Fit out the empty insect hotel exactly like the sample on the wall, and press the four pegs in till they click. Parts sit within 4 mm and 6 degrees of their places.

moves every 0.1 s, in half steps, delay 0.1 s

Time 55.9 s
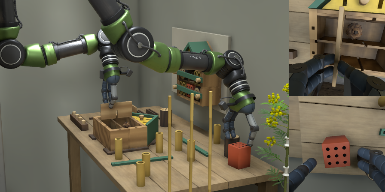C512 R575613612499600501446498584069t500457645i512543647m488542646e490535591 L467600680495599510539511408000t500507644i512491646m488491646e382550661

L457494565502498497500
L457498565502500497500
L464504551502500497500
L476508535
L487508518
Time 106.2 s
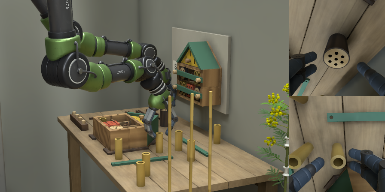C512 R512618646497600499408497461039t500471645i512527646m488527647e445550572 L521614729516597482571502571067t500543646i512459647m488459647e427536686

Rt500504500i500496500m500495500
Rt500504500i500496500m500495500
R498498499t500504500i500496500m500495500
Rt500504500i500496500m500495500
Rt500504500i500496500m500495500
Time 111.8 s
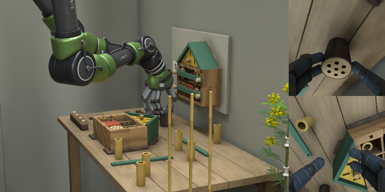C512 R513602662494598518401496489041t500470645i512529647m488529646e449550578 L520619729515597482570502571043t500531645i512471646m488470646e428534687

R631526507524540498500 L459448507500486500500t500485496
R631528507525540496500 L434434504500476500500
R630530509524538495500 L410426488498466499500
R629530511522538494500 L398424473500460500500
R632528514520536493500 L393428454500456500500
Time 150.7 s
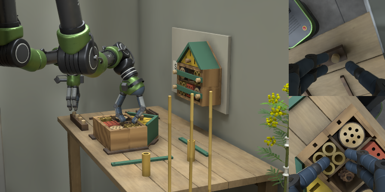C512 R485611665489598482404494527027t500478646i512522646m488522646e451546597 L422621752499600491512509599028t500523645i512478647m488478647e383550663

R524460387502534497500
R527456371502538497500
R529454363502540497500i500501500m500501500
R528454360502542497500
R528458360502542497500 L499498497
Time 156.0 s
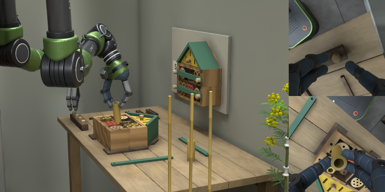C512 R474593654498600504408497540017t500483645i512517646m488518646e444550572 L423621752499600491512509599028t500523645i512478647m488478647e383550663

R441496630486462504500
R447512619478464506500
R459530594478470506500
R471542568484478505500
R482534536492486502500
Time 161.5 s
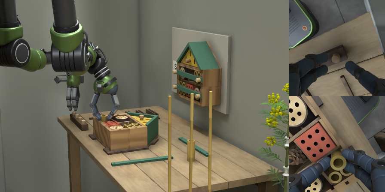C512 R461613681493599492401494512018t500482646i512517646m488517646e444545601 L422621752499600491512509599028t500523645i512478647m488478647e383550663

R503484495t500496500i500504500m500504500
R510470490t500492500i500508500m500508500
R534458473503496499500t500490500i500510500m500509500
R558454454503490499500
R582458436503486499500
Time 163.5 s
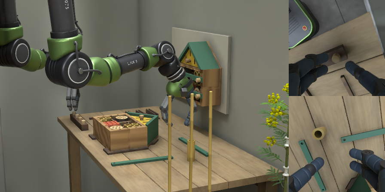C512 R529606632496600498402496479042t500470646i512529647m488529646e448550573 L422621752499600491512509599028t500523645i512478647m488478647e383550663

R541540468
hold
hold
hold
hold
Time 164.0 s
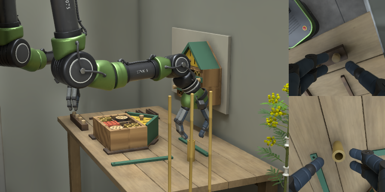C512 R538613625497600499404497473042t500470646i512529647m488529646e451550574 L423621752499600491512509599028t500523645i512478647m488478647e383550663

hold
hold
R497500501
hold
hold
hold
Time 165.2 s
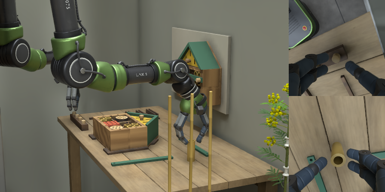C512 R538618625497600499404497473032t500476646i512524647m488525646e451550574 L422621752499600491512509599028t500523645i512478647m488478647e383550663

Rt500506500i500495500m500496500
Rt500506499i500495500m500496500
Rt500506500i500495500m500496500
Rt500506500i500495500m500496500
R497496498t500499500i500500499m500496500
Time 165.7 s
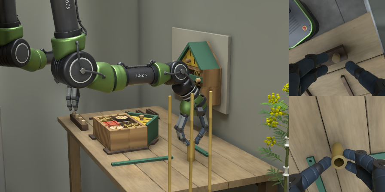C512 R538618625497600499404497473019t500483646i512519647m488520646e451550574 L422621752499600491512509599028t500523645i512478647m488478647e383550663

R495482502t500502499i500498499m500499500
R486466508500496500500t500506497i500495498m500497499
R467444525500490500500t500510496i500493498m500496498
R446430543500484500500t500508498i500495499m500497499
R426424562500480500500t500506498i500494499m500496499
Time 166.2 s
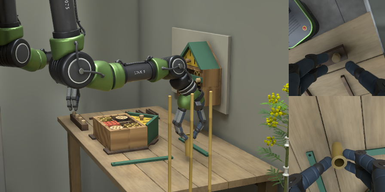C512 R535613627497600499404497471017t500485645i512518646m488519646e449550573 L423621752499600491512509599028t500523645i512478647m488478647e383550663

R413428573500476500500t500506498
R405436580500476500500t500507497i500492497m500494498
R400444584499474502500
R395452585499474502500t500508497i500492497m500493498
R394460587501472503500m500494498
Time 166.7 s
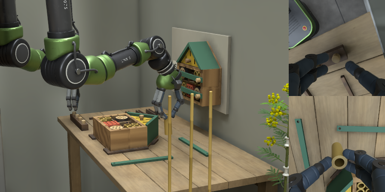C512 R517599643498600498411497455017t500485645i512518646m488519646e445550571 L422621752499600491512509599028t500523645i512478647m488478647e383550663

R393466589502472501500
R392470591502472501500
R392474591502472501500
R392480591501472503500
R391486592501472503500
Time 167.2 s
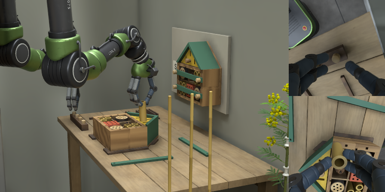C512 R495593661499600498421498439017t500485645i512518646m488519646e445550573 L422621752499600491512509599028t500523645i512478647m488478647e383550663

R389494591499472502500
R390504590502472501500
R395514585502472501500
R414526571502476501500
R437534552502482501500
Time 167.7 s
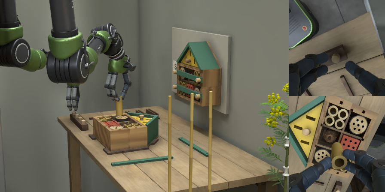C512 R474593679499600497434497425017t500485645i512518646m488519646e446549582 L422621752499600491512509599028t500523645i512478647m488478647e383550663

R463528530502488501500
R481516513
hold
hold
hold
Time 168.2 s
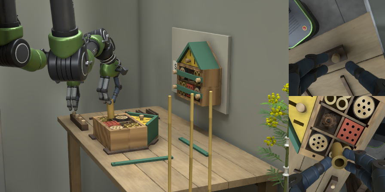C512 R467597685499600498440497420017t500485645i512518646m488519646e445549586 L422621752499600491512509599028t500523645i512478647m488478647e383550663

hold
hold
hold
R500498496
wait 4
R505500496499500506500
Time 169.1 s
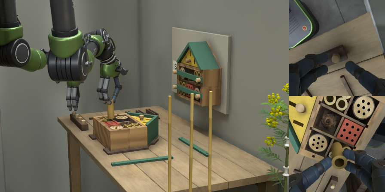C512 R467598684499600498440497420017t500485645i512518646m488519646e445549586 L422621752499600491512509599028t500523645i512478647m488478647e383550663

R509500496497500510500
hold
R504502497
R500506496
R499512497
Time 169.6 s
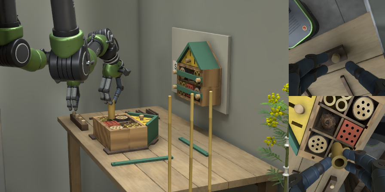C512 R468598684494600496440494420017t500485645i512518646m488519646e446549587 L422621752499600491512509599028t500523645i512478647m488478647e383550663

R497512498
R494510499
R493504501
R493504501
R494504499
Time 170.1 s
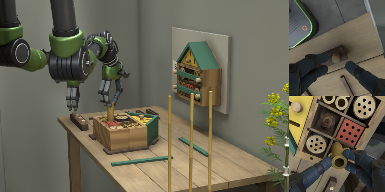C512 R468600684494600496440494420017t500485645i512518646m488519646e446549587 L422621752499600491512509599028t500523645i512478647m488478647e383550663

R497508498
R499520497
R500536496
R503550495
R503554495
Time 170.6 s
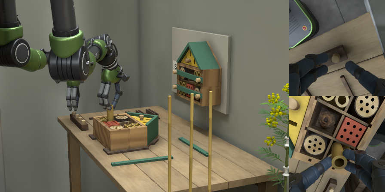C512 R467604684494600496440493420017t500485645i512518646m488519646e446549587 L422621752499600491512509599028t500523645i512478647m488478647e383550663

R503548495
R502536497
R502522497
hold
hold
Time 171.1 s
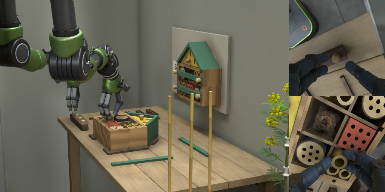C512 R468612684494600496440493420017t500485645i512518646m488519646e446549587 L422621752499600491512509599028t500523645i512478647m488478647e383550663

R499500497
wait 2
R499498497t500504499i500496499m500497499
R499496497t500499500i500499500m500499500
Rt500498500i500502500m500502500
R497494496t500497500i500503500m500503500
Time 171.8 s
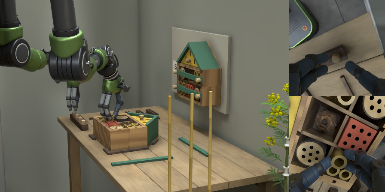C512 R468612684494600496440494420018t500483646i512519647m488519646e446549587 L422621752499600491512509599028t500523645i512478647m488478647e383550663

R497486494t500497500i500504500m500504500
R496476486502504501500t500493500i500505500m500506500
R500466463503510499500i500503500m500503500
R512462438502518497500m500501500
R542464421503524495500
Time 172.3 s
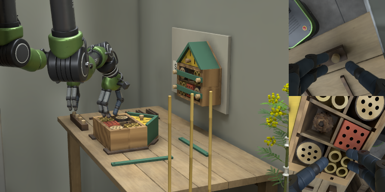C512 R468609681494600497438494422031t500476645i512524647m488524646e446549585 L422621752499600491512509599028t500523645i512478647m488478647e383550663

R575470416503528495500
R600478423503530495500
R616488432503530495500
R624498443501528494500
R627506450501526494500
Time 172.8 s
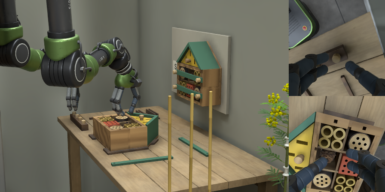C512 R485604667497600501423498436031t500475645i512524647m488524646e444550574 L422621752499600491512509599028t500523645i512478647m488478647e383550663

R627512457501524494500
R629518462501522494500
R629526467501520494500
R630536472500520496500
R629544479500518496500
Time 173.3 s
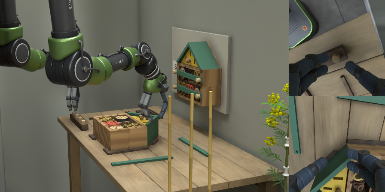C512 R511607659500600502414501449031t500475645i512524647m488524646e447550576 L422621752499600491512509599028t500523645i512478647m488478647e383550663

R626552484500518496500
R620562490501516494500
R612570496501514494500
R594572500500510496500
R570566502
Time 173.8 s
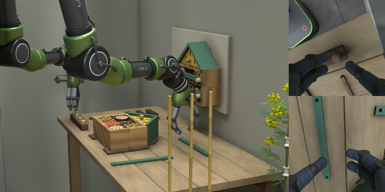C512 R536619657503600502409503459031t500475645i512524647m488524646e458548586 L423621752499600491512509599028t500523645i512478647m488478647e383550663

R540546502
R518524501
R504508500
hold
hold
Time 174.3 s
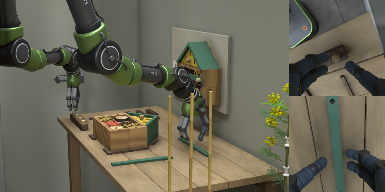C512 R543627658503600501408504461031t500475645i512524647m488524646e466545592 L422621752499600491512509599028t500523645i512478647m488478647e383550663

hold
hold
hold
R500498500
hold
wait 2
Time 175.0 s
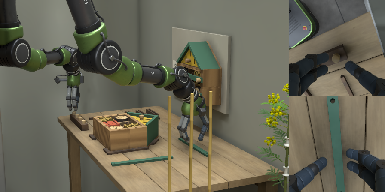C512 R543627658504600502408504461031t500475645i512524647m488524646e466544592 L422621752499600491512509599028t500523645i512478647m488478647e383550663

R497520501500502500500t500505500i500495500m500496500
R495538502
R495538502t500505500i500495500m500496500
R497522501501500498500t500505500i500494500m500496500
Rt500505500i500495500m500496500
Rt500505500i500495500m500496500
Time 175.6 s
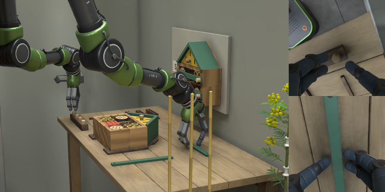C512 R543632659504600501408504461021t500481645i512518647m488520646e468543594 L422621752499600491512509599028t500523645i512478647m488478647e383550663

Rt500505500i500495500m500496500
Rt500500499i500499500m500496500
Rt500499500m500499500
Rt500512495i500490497m500492497
Rt500524488i500481492m500484493
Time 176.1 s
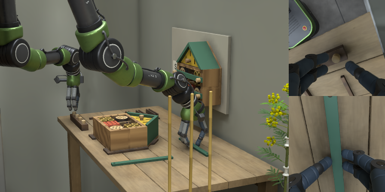C512 R543632659504600502408504461016t500483645i512516647m488516647e468543594 L422621752499600491512509599028t500523645i512478647m488478647e383550663

Rt500532481i500475488m500477489
R497502496t500525486i500477489m500479490
R496502495i500480491
R496500495t500523487m500482492
R497500496t500524486m500482492
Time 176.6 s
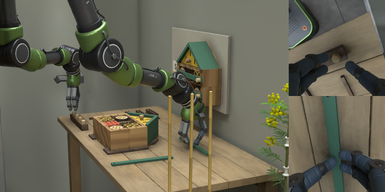C512 R543632659505600502408505461004t500490643i512511645m488511644e468544594 L422621752499600491512509599028t500523645i512478647m488478647e383550663

R497498496t500525484i500481491
R496494495
R487482495
R474464497
R452440500
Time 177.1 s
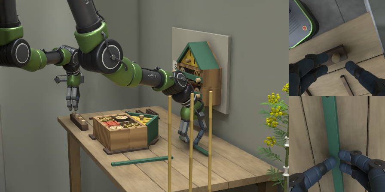C512 R542630658504600502408505461003t500490643i512510644m488511644e467544593 L423621752499600491512509599028t500523645i512478647m488478647e383550663

R429420504
R411408507
R401402513
R396400517
R393402523
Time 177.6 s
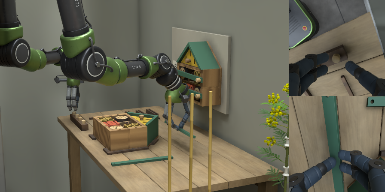C512 R527614660505600502408505461003t500490643i512510644m488511644e456548585 L422621752499600491512509599028t500523645i512478647m488478647e383550663

R390408525
R385414529
R380422534
R376434541
R372460548
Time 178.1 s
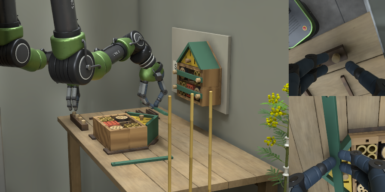C512 R504596666505600502408505461003t500490643i512510644m488511644e448550580 L422621752499600491512509599028t500523645i512478647m488478647e383550663

R377494552
R398542551
R426580546
R456596533
R479588520
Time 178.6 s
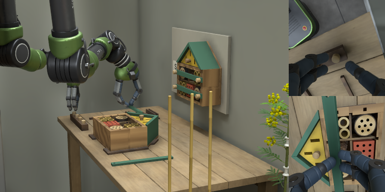C512 R483601676505600501408505461004t500490643i512510644m488511644e446549583 L422621752499600491512509599028t500523645i512478647m488478647e383550663

R491560508
hold
hold
hold
hold
hold
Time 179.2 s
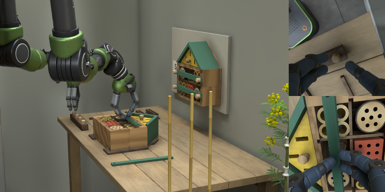C512 R482610678504600502408505461004t500490643i512510644m488511644e446549585 L422621752499600491512509599028t500523645i512478647m488478647e383550663

R501500498
R499504497500502500500
R499506497
R499506497
R499504497
hold
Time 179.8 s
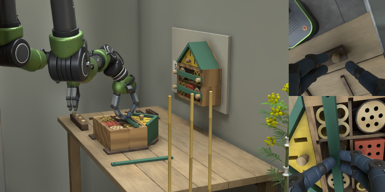C512 R482611678504600502408504462004t500490643i512510644m488511644e446549585 L422621752499600491512509599028t500523645i512478647m488478647e383550663

hold
R499500497t500525485i500481491m500482492
Rt500517491i500488495m500489496
R499498497t500500499i500502500m500503501
Rt500487502i500512502m500512503
Rt500485502i500514502m500514502
Rt500483503i500513502m500513502
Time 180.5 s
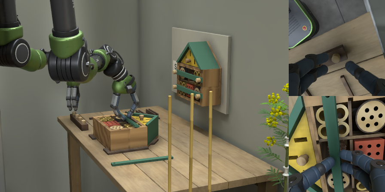C512 R482611678504600502408505462014t500485644i512516645m488516646e446549585 L422621752499600491512509599028t500523645i512478647m488478647e383550663

Rt500491501i500506501m500506501
R499494497t500498500
R500482496500502500500
R501470489500508500500t500502500m500499500
R505462475500522500500
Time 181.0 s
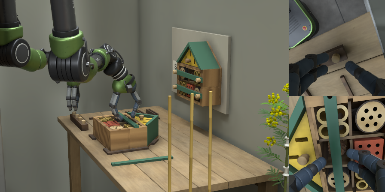C512 R482610677504600502407504462034t500474645i512524647m488525647e446549585 L422621752499600491512509599028t500523645i512478647m488478647e383550663

R509462459500534500500
R513468448500544500500
R514476442500548500500
R515484440500550500500
R515490440500550500500
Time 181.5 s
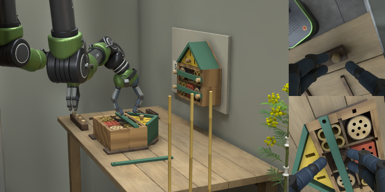C512 R484604669504600501401504487033t500475646i512524647m488524647e446549582 L422621752499600491512509599028t500523645i512478647m488478647e383550663

R515496440498550499500
R516500438498550499500
R515504440498550499500
R516506438500548500500
R516508438500548500500
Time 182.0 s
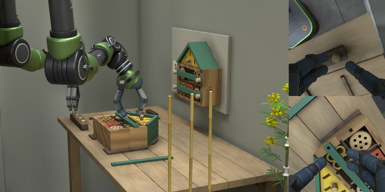C512 R487603657505600499403505522033t500475646i512524647m488524647e445550578 L422621752499600491512509599028t500523645i512478647m488478647e383550663

R515512437500548500500
R515514437500550500500
R515518437498550499500
R515520437498550499500
R515524437497550501500
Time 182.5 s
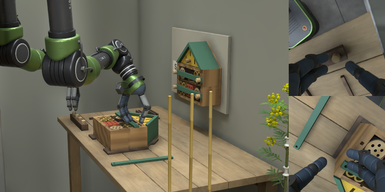C512 R491606645504600498416504554033t500475646i512524647m488524647e445550574 L422621752499600491512509599028t500523645i512478647m488478647e383550663

R516526438500550500500
R515530440500550500500
R515534440500548500500
R514540439500548500500
R515548440500548500500
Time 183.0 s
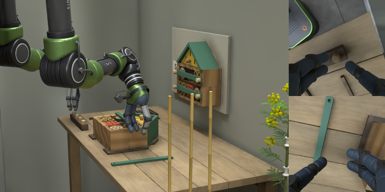C512 R494612633503600497439504579033t500475646i512524647m488524647e444550572 L422621752499600491512509599028t500523645i512478647m488478647e383550663

R514556442500548500500
R512566450500544500500
R508570461500536500500
R505552475
hold
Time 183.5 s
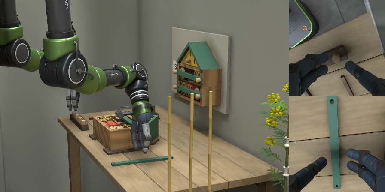C512 R497625623501600496466504594033t500475646i512524647m488524647e444550571 L422621752499600491512509599028t500523645i512478647m488478647e383550663

hold
R499502497
hold
hold
R498520499t500505500i500495500m500494500
R497538498498502499500
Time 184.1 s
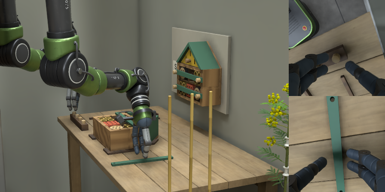C512 R497627622501600496468504595032t500475646i512524647m488524647e445550571 L422621752499600491512509599028t500523645i512478647m488478647e383550663

R495538497t500505500i500495500m500494500
R497524498t500505500i500495500m500494500
R498508499500500500500t500505500i500495500m500494500
R499504497t500505500i500495500m500495500
Rt500505500i500495500m500495500
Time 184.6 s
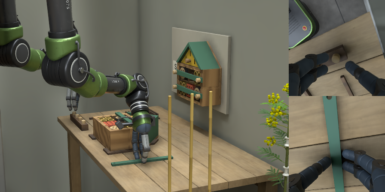C512 R497632623502600496469505595017t500483646i512517647m488516647e446550573 L422621752499600491512509599028t500523645i512478647m488478647e383550663

Rt500501500i500495500m500499500
Rt500506498i500496499m500495499
Rt500518491i500487494m500486494
Rt500528484i500479490m500478490
Rt500530482i500476488m500475488
Rt500521488i500480491m500479490
R499502497t500522487
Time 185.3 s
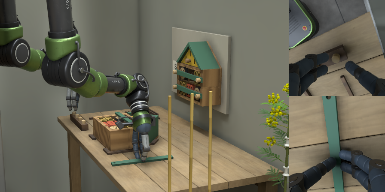C512 R497632622502600495469505595005t500490642i512512645m488512645e446550573 L422621752499600491512509599028t500523645i512478647m488478647e383550663

R499500497t500523487i500481491
Rt500524486i500480491m500479490
R500498496
R497494496
R497480498500496500500t500526485i500482492m500481492
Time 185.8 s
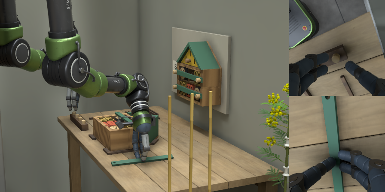C512 R497632622502600495468505595004t500490643i512510644m488510644e446550573 L422621752499600491512509599028t500523645i512478647m488478647e383550663

R494460506500490500500
R487436518500478500500
R481420530502468501500
R473418540500458500500
R472424546500454500500
